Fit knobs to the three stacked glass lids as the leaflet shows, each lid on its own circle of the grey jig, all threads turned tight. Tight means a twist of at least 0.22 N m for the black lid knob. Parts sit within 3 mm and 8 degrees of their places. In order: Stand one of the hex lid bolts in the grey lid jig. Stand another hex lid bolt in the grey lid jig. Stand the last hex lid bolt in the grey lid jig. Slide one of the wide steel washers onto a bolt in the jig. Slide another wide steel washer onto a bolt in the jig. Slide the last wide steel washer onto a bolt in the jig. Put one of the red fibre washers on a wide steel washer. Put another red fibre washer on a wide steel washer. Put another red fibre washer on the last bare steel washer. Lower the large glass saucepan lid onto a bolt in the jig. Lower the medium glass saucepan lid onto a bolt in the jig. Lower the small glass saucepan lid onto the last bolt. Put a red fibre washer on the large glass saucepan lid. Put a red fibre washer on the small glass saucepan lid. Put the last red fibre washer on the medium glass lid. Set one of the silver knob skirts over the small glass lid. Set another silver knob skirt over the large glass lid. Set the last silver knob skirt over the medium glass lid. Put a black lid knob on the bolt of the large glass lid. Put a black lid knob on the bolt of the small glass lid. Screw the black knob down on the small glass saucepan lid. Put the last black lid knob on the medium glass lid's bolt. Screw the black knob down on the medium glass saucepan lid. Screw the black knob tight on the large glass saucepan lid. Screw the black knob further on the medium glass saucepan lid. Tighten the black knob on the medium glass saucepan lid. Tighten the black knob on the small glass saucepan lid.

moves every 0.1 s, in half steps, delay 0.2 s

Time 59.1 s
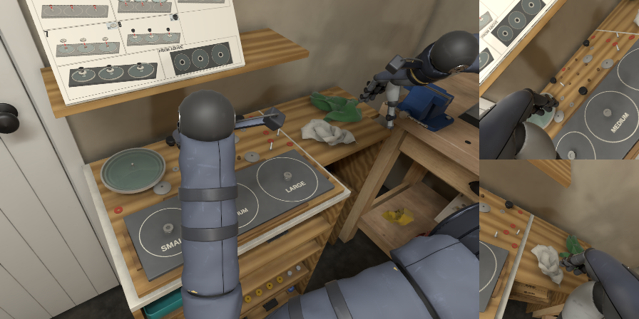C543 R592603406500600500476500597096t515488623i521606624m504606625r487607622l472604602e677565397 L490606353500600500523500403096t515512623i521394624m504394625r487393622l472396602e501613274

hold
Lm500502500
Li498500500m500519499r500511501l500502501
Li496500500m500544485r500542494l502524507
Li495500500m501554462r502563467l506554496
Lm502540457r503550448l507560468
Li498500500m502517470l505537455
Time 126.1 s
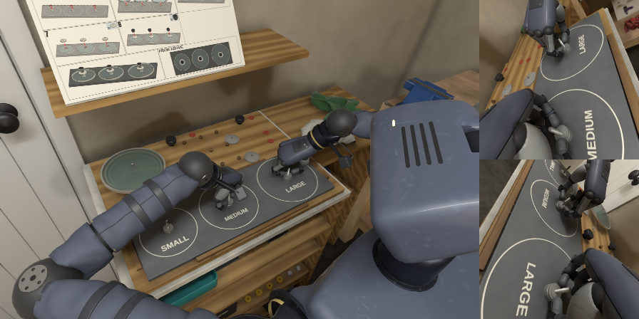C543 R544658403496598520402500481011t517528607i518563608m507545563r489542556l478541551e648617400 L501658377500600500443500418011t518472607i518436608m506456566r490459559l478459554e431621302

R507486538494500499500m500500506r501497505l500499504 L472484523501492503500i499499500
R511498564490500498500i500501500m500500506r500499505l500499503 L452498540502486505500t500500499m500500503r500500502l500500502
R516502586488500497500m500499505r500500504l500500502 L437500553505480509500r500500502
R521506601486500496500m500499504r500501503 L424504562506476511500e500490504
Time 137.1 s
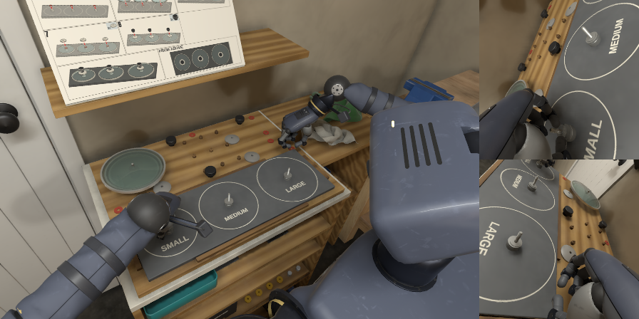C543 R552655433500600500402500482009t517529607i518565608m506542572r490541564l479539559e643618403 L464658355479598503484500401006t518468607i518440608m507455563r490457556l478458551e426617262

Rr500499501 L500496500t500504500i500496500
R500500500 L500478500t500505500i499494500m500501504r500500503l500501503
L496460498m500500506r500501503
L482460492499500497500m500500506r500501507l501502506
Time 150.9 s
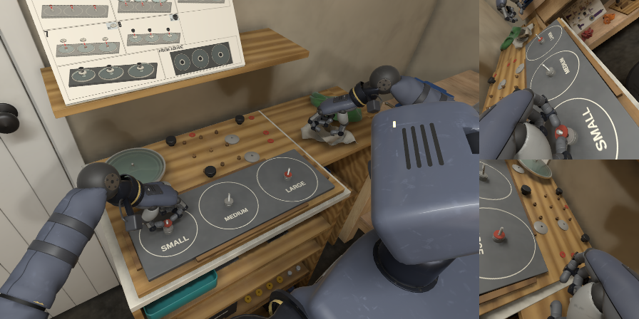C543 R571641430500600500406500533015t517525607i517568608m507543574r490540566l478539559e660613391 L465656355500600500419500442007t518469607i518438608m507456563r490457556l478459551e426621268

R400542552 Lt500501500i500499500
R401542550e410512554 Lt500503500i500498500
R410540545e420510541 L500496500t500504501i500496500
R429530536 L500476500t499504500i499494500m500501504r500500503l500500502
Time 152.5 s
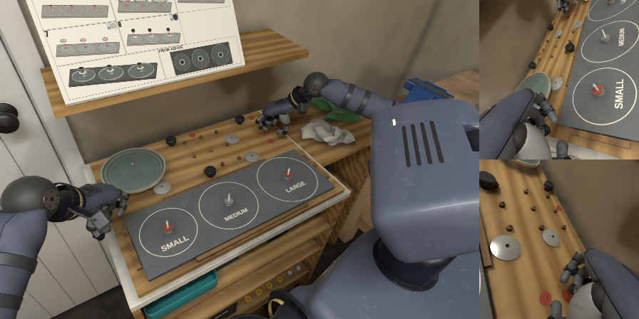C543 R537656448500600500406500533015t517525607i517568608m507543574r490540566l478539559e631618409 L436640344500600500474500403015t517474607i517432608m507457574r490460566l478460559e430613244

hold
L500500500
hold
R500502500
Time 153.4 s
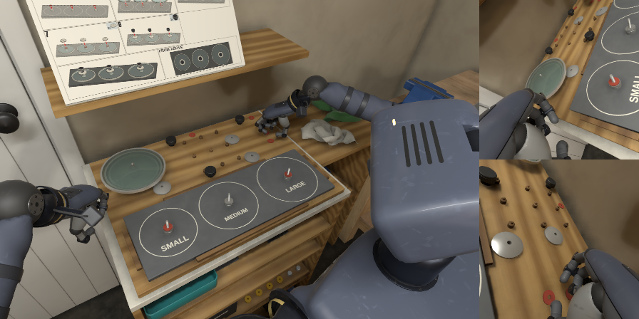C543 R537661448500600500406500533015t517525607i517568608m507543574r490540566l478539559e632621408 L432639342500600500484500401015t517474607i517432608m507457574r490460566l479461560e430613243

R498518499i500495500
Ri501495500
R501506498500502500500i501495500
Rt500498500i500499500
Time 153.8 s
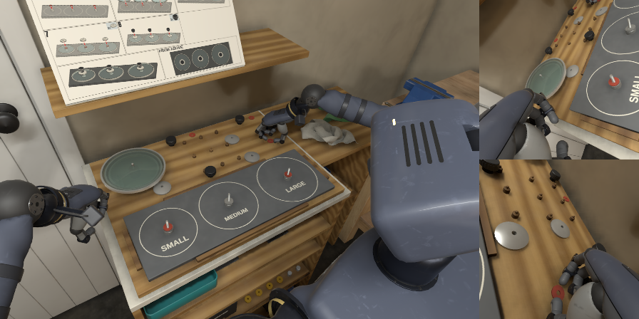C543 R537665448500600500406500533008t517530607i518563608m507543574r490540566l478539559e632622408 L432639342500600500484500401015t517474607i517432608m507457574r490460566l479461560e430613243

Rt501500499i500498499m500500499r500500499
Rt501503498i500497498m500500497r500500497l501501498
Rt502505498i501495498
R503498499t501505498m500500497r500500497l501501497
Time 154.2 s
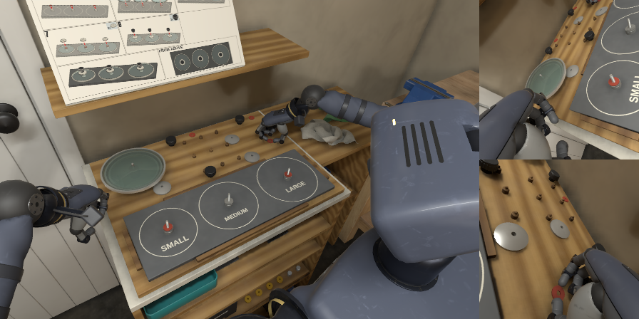C543 R536665448499600500406499534008t517529606i518561607m507543574r490540565l478539559e632622408 L432639342500600500484500401015t517474607i517432608m507457574r490460566l479461560e430613243

R501490498t501505498i501493498m500500497r500500497
R497478492i501493497m500500497r500500497l500500498
R490472478500498500500m500500497r500500497l500500498
R476474454
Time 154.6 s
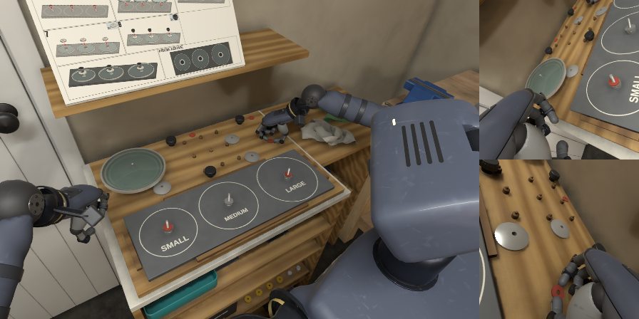C543 R537664448500600500406500534007t518530607i518562608m507543570r490540561l479540556e632621408 L432639342500600500484500401015t517474607i517432608m507457574r490460566l479461560e430613243

R465480432t500506497m500500497r500501497l500501498
R455482410t500504498i501495498m500500497l500501498e489486506
R452482397t500504497i501494497m500500497l500501498
R448480391t500505497m500501498r500501499l500501498
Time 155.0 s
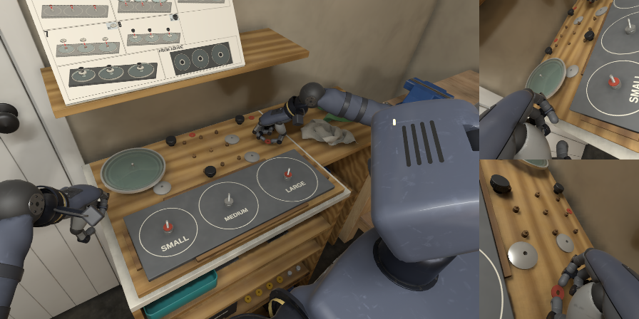C543 R531659437500600500406500533007t518530607i518562608m507543566r490540558l478541553e630619409 L432639342500600500484500401015t517474607i517432608m507457574r490460566l479461560e430613243

R448482391i501493497
R448482391m500501499r500501499
R448480391r499501499
R446480390r499501499e420482513
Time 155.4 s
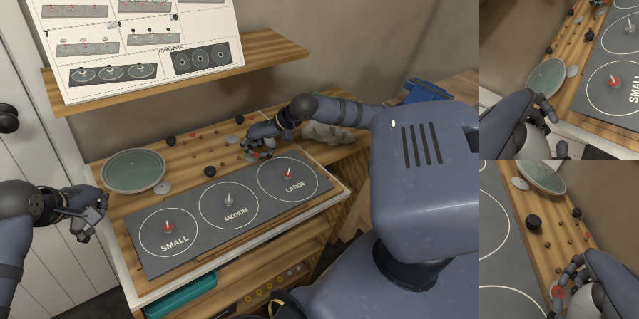C543 R520655414500600500406500533008t517530607i518562608m507544563r490541557l478542551e621618412 L432639342500600500484500401015t517474607i517432608m507457574r490460566l479461560e430613243

R447482393 Le499498502
R451482399
R457484409
R468494429i501494497r500501500
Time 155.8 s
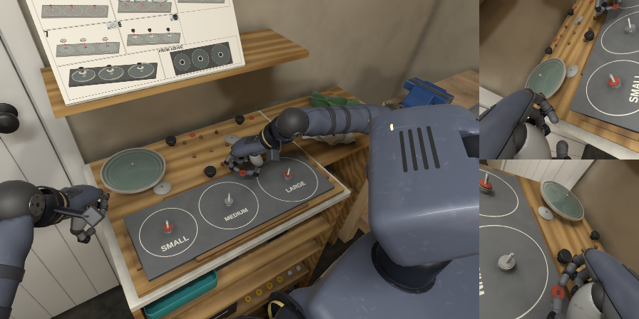C543 R510652394500600500406500533008t517530607i518562608m507545563r490542556l478542551e608615414 L432639342500600500484500401015t517474607i517432608m507457574r490460566l479461560e430614243

R475498452t500504498
R487502475t500503498i501495497
Rt500501499i501496498m500500501r500500501l501499501
Rm500500502r500499502l501499502
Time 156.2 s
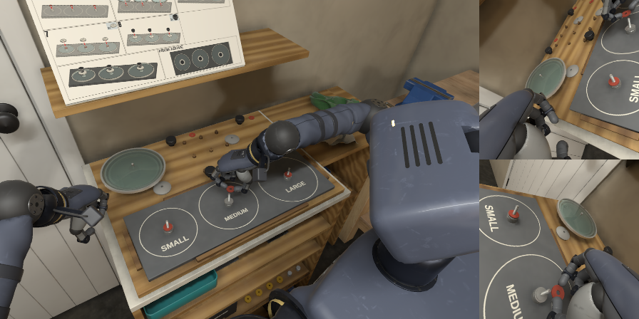C543 R502650378500600500406500533008t517530607i518562608m507545563r490543556l478542551e593613413 L432639342500600500484500401015t517474607i517432608m507457574r490460566l479461560e430613243

Rm500499503r500499502
R500500500
R501504498
R502508496
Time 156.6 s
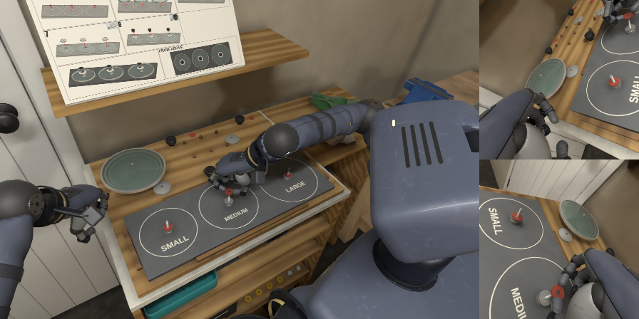C543 R501650377500600500406500533008t517530607i518562608m507544565r490542558l479541553e592613413 L432639342500600500484500401015t517474607i517432608m507457574r490460566l479461560e430613243

R503508499
R499508502
R499510502
R500510500
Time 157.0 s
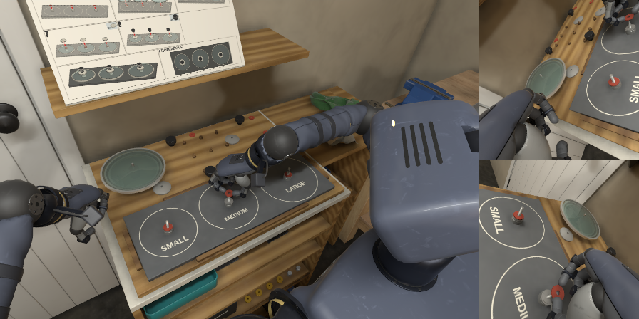C543 R502651377500600500406500533008t517530607i518562608m507544566r490542558l479541553e592614413 L432639342500600500484500401015t517474607i517432608m507457574r490460566l479461560e430613243

R500508500
hold
hold
hold
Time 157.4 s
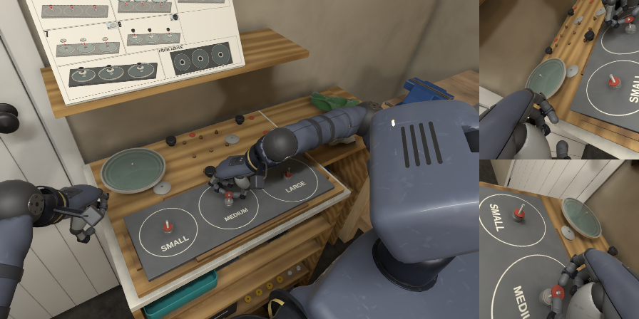C543 R501653377500600500406500533008t517530607i518562608m507544566r490542558l479541553e592615413 L432639342500600500484500401015t517474607i517432608m507457574r490460566l479461560e430613243

R500508500 L493504516500494496500t499507500i499493499
R502520501 L485508535500486491500t498513505i498485507
R502526501 L474516558498476486500t498516513i498479517
R500522500i500497499m500500501r500500501l500500501 L466522577497470481500t499515516
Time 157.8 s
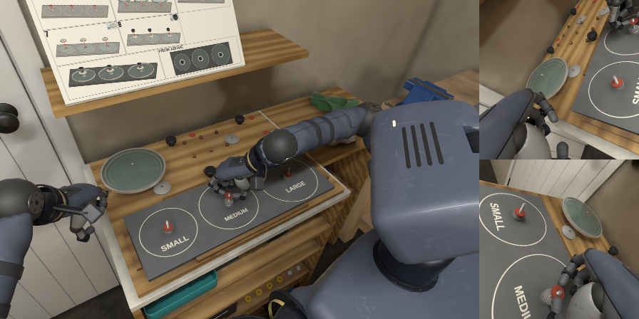C543 R502655377500600500406500533008t517530607i518562608m507544566r490542558l479541553e593616413 L430639346503600500489501401025t516481608i516424610m507457574r490460566l479461560e429614246

R500514500t500501500i500499500m500500501r500500501 L459526591501464478500t500510511e483508573
R500504500500502500500t500499500i500501500m500500499r500500499l500500499 L456526599504458476500t501504505i500500502
Rt500497501i500502500m500500499r500500499l500500499 L454524602505456474500
R500496500500500500500t500496501i500504500 L455528600507458475500t501501500
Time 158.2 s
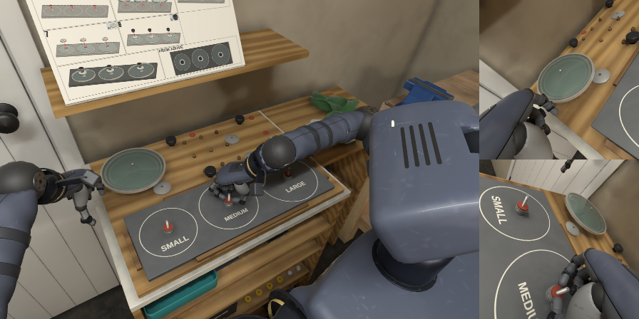C543 R502658377500600500406500534008t517530607i518562608m507544567r490542559l478541553e593618413 L423644364519598503514500401048t516496624i515409625m507457574r490460566l479461560e426616262

R500478500t500496500i499506500m500500504r500500502l501499502 L458528593510460478500t499502500
R499460502t500498499i499504500m500500506r500500504l501499504 L463524584510462483500
R490458507497502501500t499492499i498510499m500500506l500500503 L471518566508470486500
R479466517495508502500t498487505i498517508m500500504r500500503l500500503 L480512546507480490500
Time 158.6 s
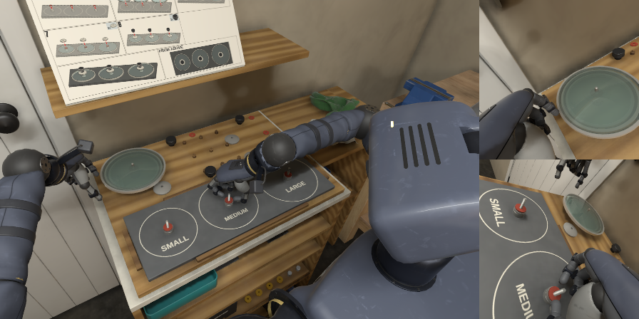C543 R501654377500600500406500534015t517525607i517568608m507544569r490542560l479540555e592616413 L415650385534593515542500409049t515497624i515409626m507457574r490460566l479461560e426620278

R461468533492516503500t498484514i498518517r500500502 L489506524504488495500
R447470546487524505500t501485516m500500502r500500502l500500502 L497502507
R432484559483530508500t500491510r500500502e468498494
R422500568482534512500t501495504i500502502l500500501 Le499492497
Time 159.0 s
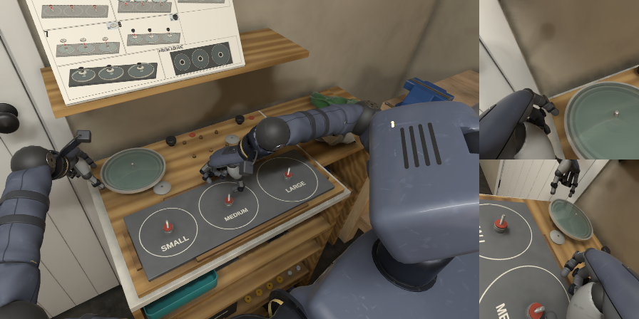C543 R494647383497600494410500544043t516508620i515588624m507543574r490542564l478540558e588614412 L412651392536591521551500414050t515498625i515409626m507457574r490460566l479461560e426621283

R416510574483536514500t499499501r500499501
R417514573483536514500t499499500l501499501
R417516573484538517500r500499501 L500500500
R416514570486538518500
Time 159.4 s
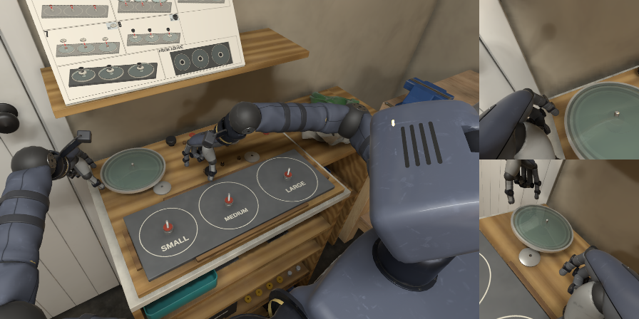C543 R476648398486597482424501565048t516504624i515590626m507544574r490541565l478540559e579616410 L412652391536591521551500414050t515498625i515409626m507457574r490460566l479461560e426620283

R423514564488534517500
R433512558491530516500
R449510545493524515500e462506483
R464506532495518511500
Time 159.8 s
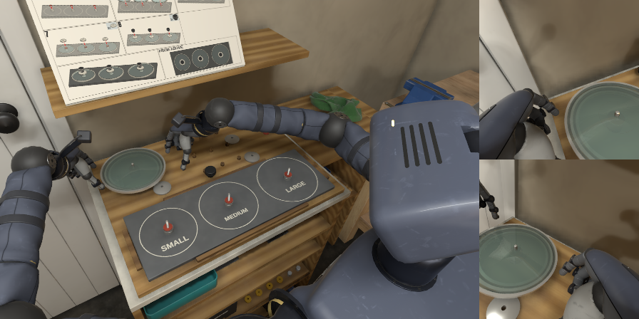C543 R459651412470593478442501582049t515503624i515590626m507544574r490540566l479539559e568621406 L412652392536591522551500414050t515498625i515409626m507457574r490460566l479461560e426620283

R482502516
R494500504
hold
hold
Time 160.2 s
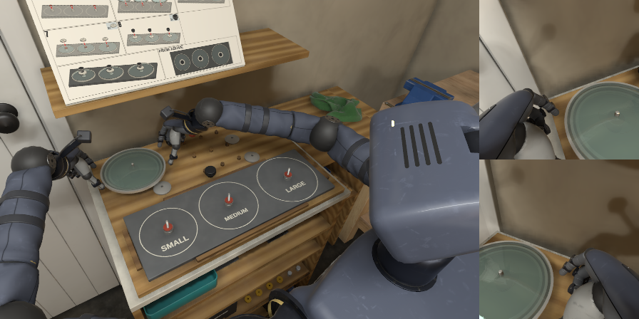C543 R454651416464591478449500586049t515503624i515590626m507544574r490540566l479539559e565621404 L412652391536591522551500414050t515498625i515409626m507457574r490460566l479461560e426620283

R500514500 L500512500
R498526499 L500524500
R496528498 L502528501
R495520496 L505522502
R494510495 L509512504
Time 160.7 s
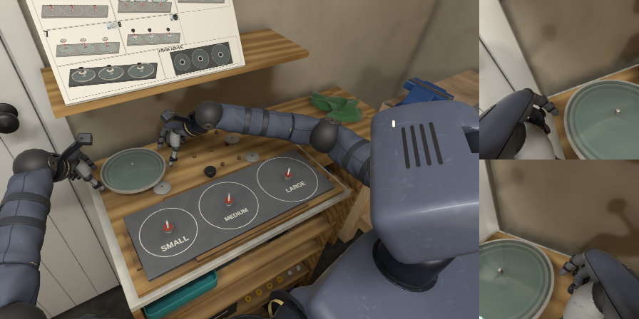C543 R454655416464591478449500586049t515503624i515590626m507544574r490540566l479539559e564623403 L412655392536591522551500414050t515498625i515409626m507457574r490460566l479461560e426622283

R490504493 L512504508
R488500492 L512500508
R488500492 L512500508
R486498492 L514500508
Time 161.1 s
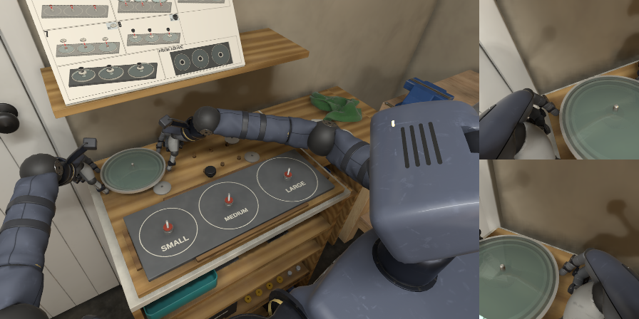C543 R452657415464591478449500586049t515503624i514590626m507544574r490540566l479539559e563624402 L414657393536591522551500414050t515498625i515409626m507457574r490460566l479461560e426622283

R485498489 L517500510t501494500i501505500m500500499r500500499l500500499
R487498490i502500500 Lt503491501i502509501m500500497r500500497l500500497
R489496491t506501501i504500500 L514498508l501500497
R491486490 L514486508t504493501i503507501m500500497r500500497
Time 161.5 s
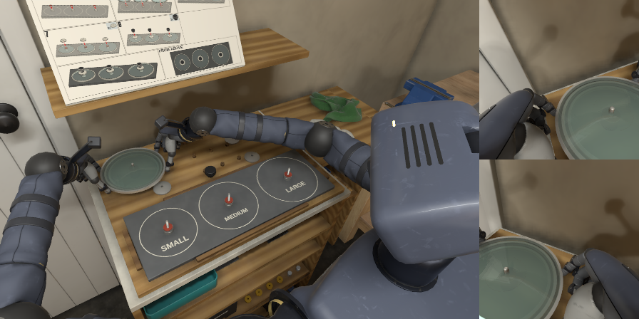C543 R451657415464591479449500586050t511502624i512591625m507544574r490540566l479539559e561624401 L415657393535591522552500414050t511498624i512409625m507457574r490460566l479461560e427622284

R494474489t508502501i505500500 L516474507t504495501i503505501m500500497r500500497l501500497
R502464490t509502501i505500500 L524464506t505493501i503507501m500500497r500500497
R514460489t510502501i506500501 L535462505i504509501m500500497r500500497
R531462490t510502501e529480519 L552464506t506490500i504512501m500500497r500499497l500499498
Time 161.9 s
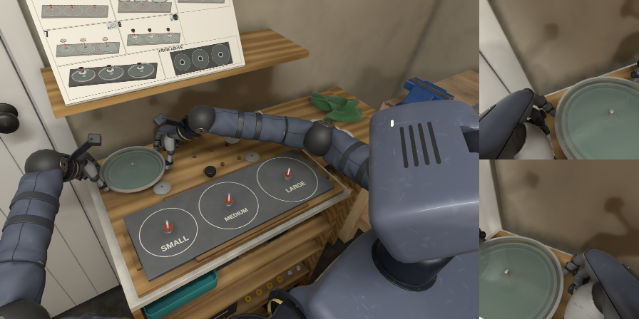C543 R451654415464591479450500587050t510502624i513591625m507544574r490540566l479539559e561622402 L415654393535591522552500415048t510496624i512409625m507457569r490460562l479461555e426621284

R547468488t511502501i505499501 L569468507t506489500i504513501m500500497
R562476488i505498501 L584478507m500500497r500499498l500499498e499486497
R574486487t511502501 L598486506t506492501i504511501m500499498r499499498
R589492487t511502500 L614492505t506494501i504509501l500499499
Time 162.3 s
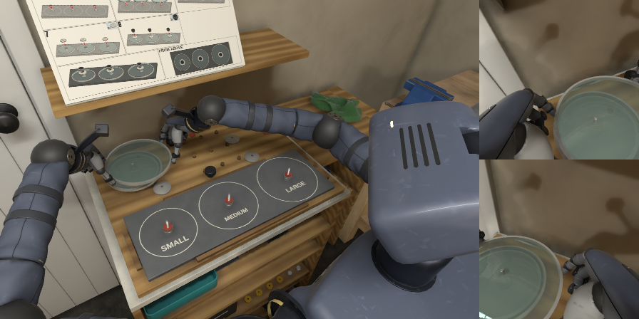C543 R460647415464591479450500587050t513503625i515592625m507544574r490540566l479539559e572619407 L424647393535591522552500415047t509494624i512409625m507456565r491460559l479460553e426618282

R602496486t505502500i502495500m500500499 L629498505t506496501i503508501r499499499
R612496489t503507500i501491500m500500497r500500498l500500498 L638498505i504507501m500500501r500499500l500499500
R617498489t502510501i501489501r500500497e614504514 L643496504m500500502r500499501l500500501
R619498488t504508501i502492501m500500497r500500497l501500497e620500505 L643496504t507492501i504510501m500500501e508494545
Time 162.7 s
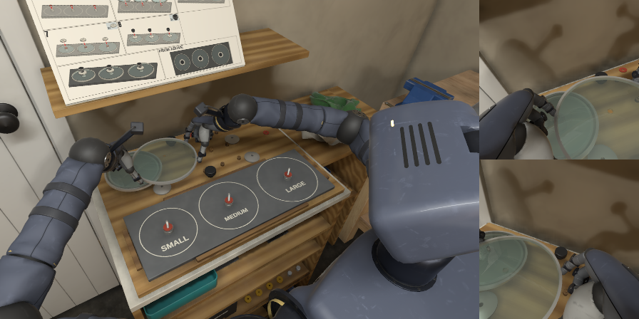C543 R481646414464591480450499587050t512502624i514590625m507544574r490540566l479539559e593622413 L445647393535591522553500415048t508495624i512409625m507456564r490459557l479459552e426618284

R621498488t505506501i503495501m500500497r500500497e622500495 L643498503m500500499r500499499l500500499e512492556
R621498488t505504501i503496501m500500497r500500497l501500498e623498485 L643498503
R621500488t505503501i503496501m500500497l500501498 L642498502l500499499
R619498488r500501499 L642496502
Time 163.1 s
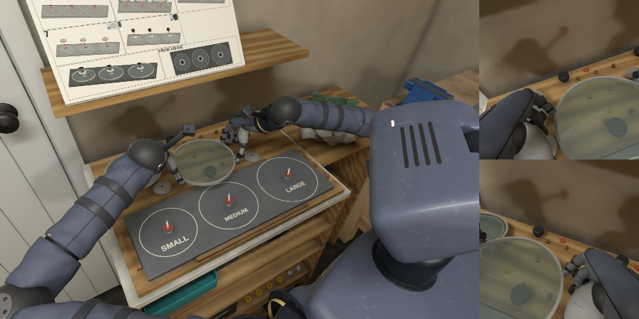C543 R504646414464591480450499587049t510503624i512590625m507544570r490540562l479539556e613622413 L469646393535591522553500415048t508495624i512409625m507456565r490458558l478459552e427617291

R619498488t506506501i504492501r500501499 L640496501
R612498489t506510501i504489501m500501498r500501498l500501499 L633498500e544496592
R603500489t506511501i504487501m500500497r500501497l500501498 L624498501e547494587
R586502488i504488501m500500497 L608500502t507493500i504509501e550494579
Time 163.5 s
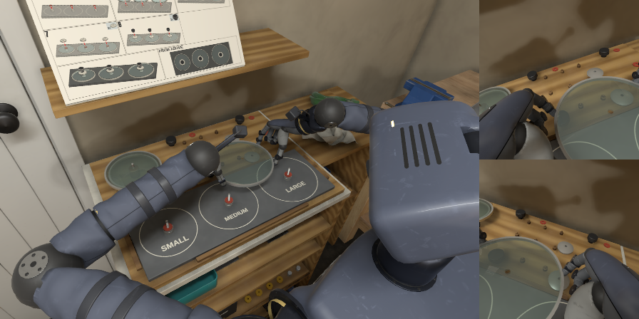C543 R531646413464591480451500587049t509503624i512591625m507544567r490541560l479540554e641620404 L496646392535591522552500415048t508495624i512409625m507456564r490457557l478458551e433617307

R571504488t506510500i504489501m500501498r499501498l500501498 L591504501e544496563
R555514489m500501498r499501498 L576512501
R544522489t506508501i504490501e545488452 L565520501t506496501i503506501m500500501r500500501l501501501
R532526488t506506501i504492501 L554526502t506497501i503505501m500500502r500501502l501501502
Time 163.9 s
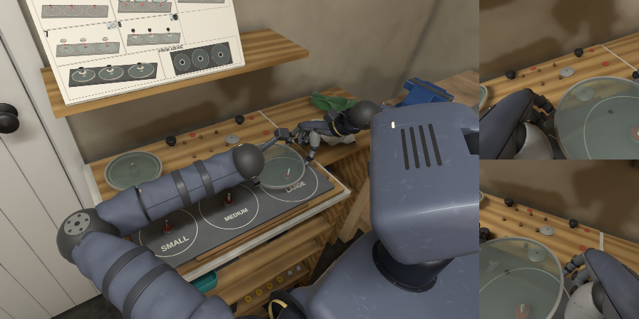C543 R554647413464591480451500587048t509505624i512590625m507545564r490542557l478542552e664614387 L519647392535591522552500415048t509495624i512409625m507456564r490457557l478458551e444615324

R519518491t506504501i503494501m500500501 L541516505t506498501i503504501m500500504r500501503l501501503
R507508490t506504501i503495501m500499502r500500502l501499501 L527506503t506498501m500500504r500501503l500501503
Ri503494501m500499503r500499502l501499502 Li503504501m500501504r500501503l500501503
Rt506508501i504491501
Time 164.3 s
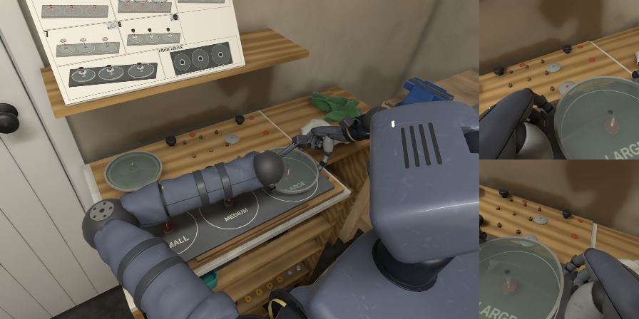C543 R562651413464591479450500587049t509504624i512591625m507545563r490543556l478542551e670613380 L527652392535591521552500415049t509496624i512408625m507456567r490458559l479459554e449618329

Rt506510501i504488501m500501499r500500499l500500499 Lt507495501i504507501
R491502491t506511500i504487500r500501498 Lt507491501i504511501m500499499r500499499l501500499
R490502489m500501498 L511500500t507489501i504513501m500500497r500500497l501499498
R490504487i504489501 L512502499t507490501i504511501r500500497
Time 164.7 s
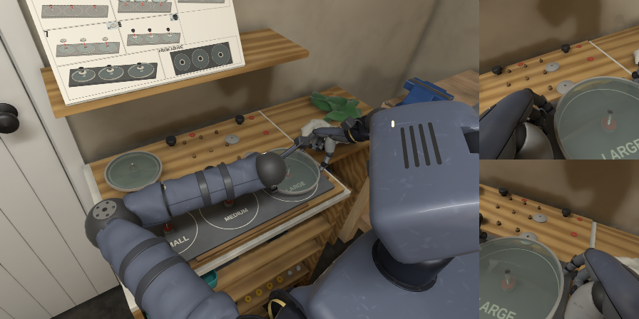C543 R562651413464591479450500587048t509504624i512590625m507545565r490542558l478541552e670613380 L527652392535591521552500415049t508496624i512408625m507457570r490459562l478460556e449618329

R490506487t506507501i503492501m500500499 L511506500t507492501i504510501m500500497r500499497l500499498
R490508489t506505501i503494501 L512506503t507494501i504508501m500500497l500500498
R490508489t506503501i503495501m500499502r500500501l501500501 L512506503t506495500m500499498l500499498
R490506489t506502501i503496501m500499503r500499502l501499502 L512506503i503507501l500500499
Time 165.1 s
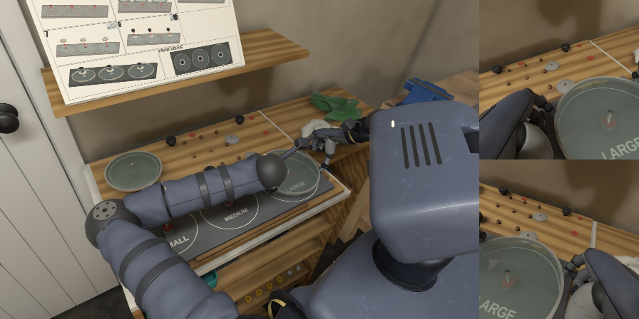C543 R562653412464591480450500587048t509504624i512591625m507545563r490542557l478541552e670613380 L527653391535591522552500415047t509495624i512409625m507456566r490458558l479459553e449619329

R490504489t506502501i503497501m500499504r500499504l501499503 Lm500499501
Rt506501501m500500504r500499504l500499503 Lt506496501i503506501r500500501l500501501
Rt506504501i503494501 Lt506498501i503505501m500500502r500501502l501501502
Rt507508500i504490501m499500500r500500499l500501500 Li503504501m500501503r500501503l501501503
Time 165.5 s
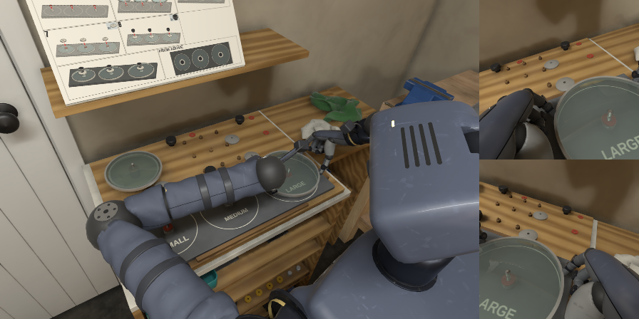C543 R562654412464591479450500587049t509503624i512592625m507544567r490541560l479540554e670613380 L527654391535591522552500415049t509496624i512409625m507455565r490458558l478459552e449620329

Rt507511500i504487501m500500497r500501497l500501498 L510498502t506499501i503503501m500501504r500501503
R491508490 L510504502r500500503l500500502
R490514489t506507501i503491501m500500497r500501497l500501498 L510512502t507498501i504504501m500500502l500500502e500506500
R490518489t506504501i503493501 L510516502t507495501i504507501l500500501e502506501
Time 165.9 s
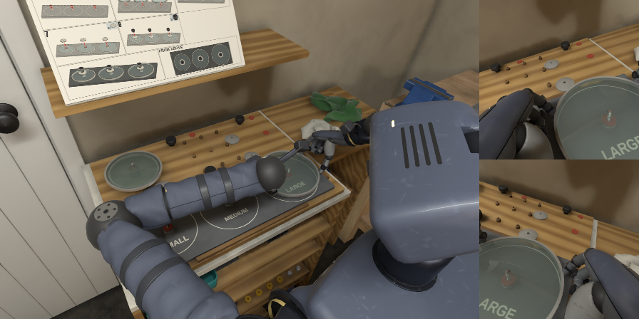C543 R562654412464591480450500587047t509505624i512591625m506544567r490542559l478541554e670613379 L527654391535591522552500415049t508496624i512408625m507456569r490459561l479460555e449620329

R491516490t506503501i503494501r500500499l500500499 L510516502t507493501i504509501r499500500e500510500
R494510493t506502501i503496501m500500502r500500502l501499501 L506508501t506495501i503506501e498504499
R498504495t506499501i503500501m500500506r500497504l500499503 L503504497t506500501i503501501m500500503r500500502l500500502
R501504498t506496500i503502500m500501507r500499505l500499504 L499504497t505504500i503498500m499500504
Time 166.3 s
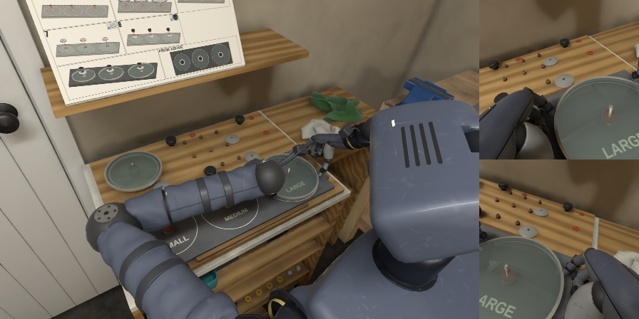C543 R562657412464591480450500587049t509504624i512591625m506544564r490542557l478541552e670614379 L527657391535591521552500415048t509496624i512409625m507456570r490459562l479460556e448621328

R503504499t505495500i503502500m500500506l500499503 L497504497t505505500i503498500r500500502
R504502500t504495500i503502500m500500504r500500502 L496504494t505505499i503498500r500500502l500500501
R508500501t504496500m500499503r500500502l501500502 L494502493t503505499
R509500504r500500502 L492500494t502503500r500501501
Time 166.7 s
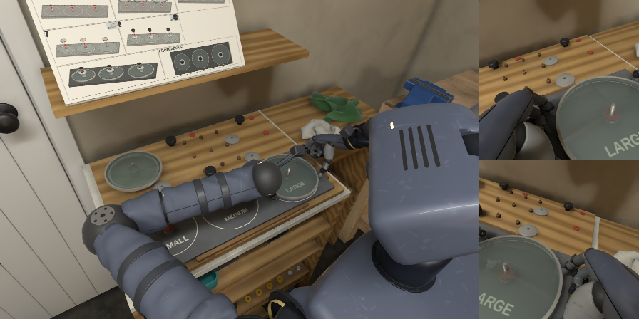C543 R563658412464591478449500586052t514501624i514593625m506544572r490541562l478540556e671614378 L526658391536591521551500414052t514498625i514407625m506456574r490459565l478460558e447621327

R509498504t500501500r500500502l500500502 L491496496t500501500l501501501
R507494503i499500500r500500502 L493492497t499499500i499500500
R505486504 L494488495t499498500
R503476503t499500500l501499501 L497478497
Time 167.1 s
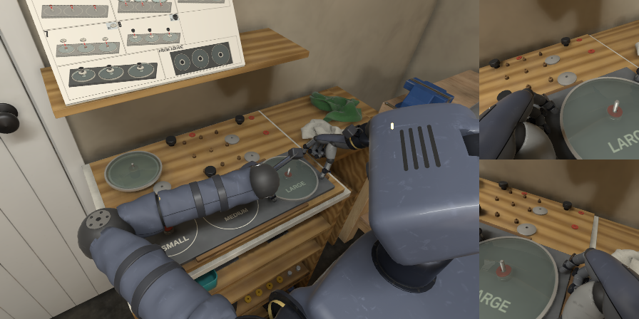C543 R565657413464591478449500586055t516499624i516594625m506543575r490541565l478540559e672613377 L525658389536591521551500414056t516502624i516406625m506456574r490460566l479461559e446621325

R498470499t499503500i500496500 L496470500t500498500i500502500
R483474499t499504501i500494501m500500499l501500500 L480474500t500493501i500506501m501500499r500500499l500499499
R459480499t500503500i500497500m500501500 L461484500t500497500i500503500m501500500r500500501l500499500
R428480501t500503500i500496500m500500499e448520569 L433486503t500495500i500504500r500500499
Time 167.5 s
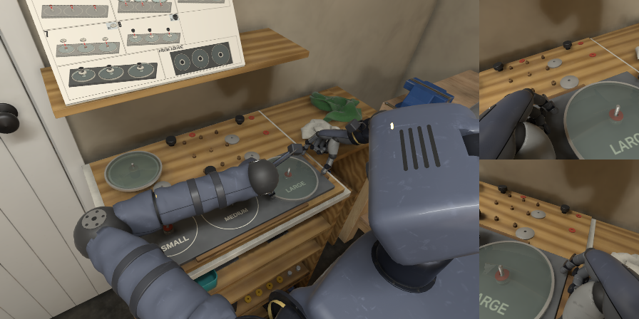C543 R565652414464591479449500586052t515501625i515592625m506543575r490541566l479539560e671613378 L524653389536591522551500414053t515500624i515407625m506456574r490460566l479461560e444619324

R405476502t500500499i500501500m500500501e422520586 L409482503t500501500i500499500m500500501r500500501
R388478501e399524593 L392480502
R378484498t500499500i500502500 L383482503l500501500
R374492498 L378486505
